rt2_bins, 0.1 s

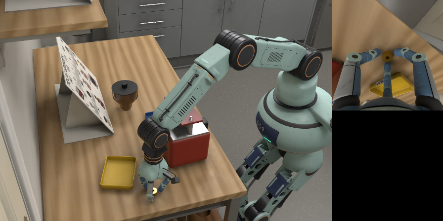R 596 145 16, 0 -1 -100, 100 -4 0, 36, tips 0 -26 146, 22 13 147, -22 13 146. Base. Camera 895 928 1002, -31 -73 -61, -92 38 2

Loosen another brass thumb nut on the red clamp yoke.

0 128 128 136 128 128 128 190 128 128 128 128 128 128 128 128 128 128 128 128
